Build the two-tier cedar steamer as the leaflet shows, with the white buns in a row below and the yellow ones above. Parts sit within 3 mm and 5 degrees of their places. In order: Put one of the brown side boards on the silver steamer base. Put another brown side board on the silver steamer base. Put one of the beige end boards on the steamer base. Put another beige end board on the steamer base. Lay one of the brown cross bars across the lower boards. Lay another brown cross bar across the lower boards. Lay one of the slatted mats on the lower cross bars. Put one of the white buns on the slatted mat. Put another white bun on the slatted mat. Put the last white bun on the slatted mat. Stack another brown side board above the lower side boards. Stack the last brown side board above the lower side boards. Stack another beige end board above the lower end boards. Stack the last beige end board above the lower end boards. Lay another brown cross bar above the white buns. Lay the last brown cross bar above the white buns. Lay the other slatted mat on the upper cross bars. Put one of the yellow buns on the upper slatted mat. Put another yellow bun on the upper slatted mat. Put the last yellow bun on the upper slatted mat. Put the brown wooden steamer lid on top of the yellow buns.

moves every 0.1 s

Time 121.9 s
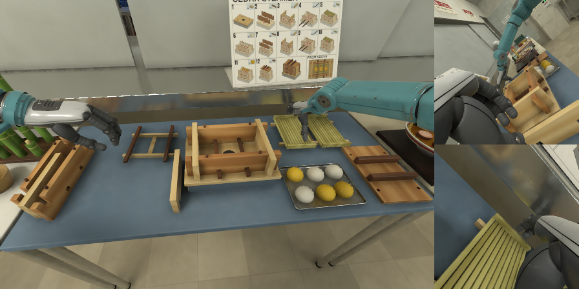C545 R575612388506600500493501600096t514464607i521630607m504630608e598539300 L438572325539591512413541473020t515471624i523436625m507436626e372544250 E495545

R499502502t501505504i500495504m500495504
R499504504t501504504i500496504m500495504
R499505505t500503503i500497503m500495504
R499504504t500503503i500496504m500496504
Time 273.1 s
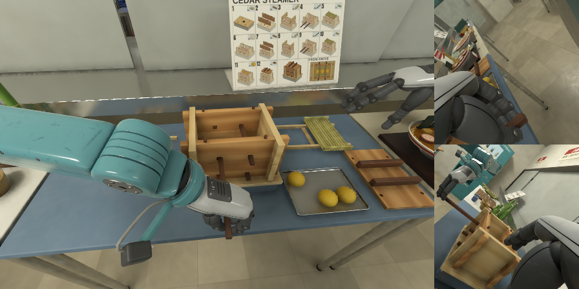C545 R585561336460591504409459508096t515488623i524601626m507606626e630536266 L506587284503600504401503489007t515464625i524442625m506441625e409536289 E495545

hold
hold
hold
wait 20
L501499495
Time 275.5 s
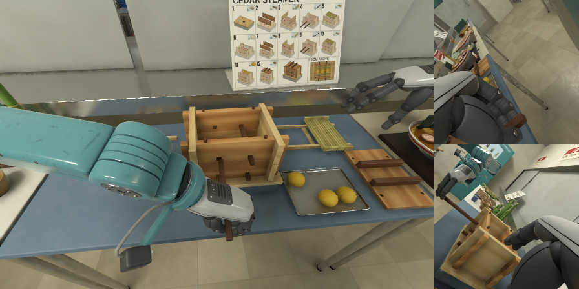C545 R585561336460591504409459508096t515488623i524601626m507606626e630536266 L506587284503600504401503489007t515464625i524442625m506441625e409536289 E495545

L501499491i500505498m500507496
L501500493
hold
hold
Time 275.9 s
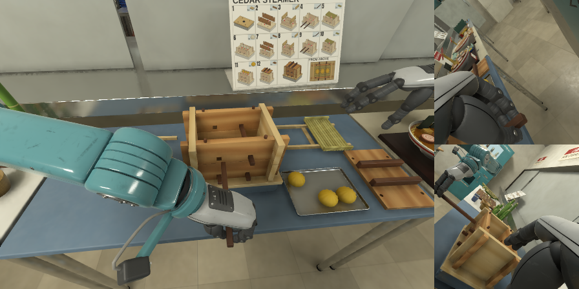C545 R585561336460591504409459508096t515488623i524601626m507606626e630536266 L507587281503600504401503489007t515464625i525442625m507441625e410536289 E495545

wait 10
Li499504499
hold
hold
hold
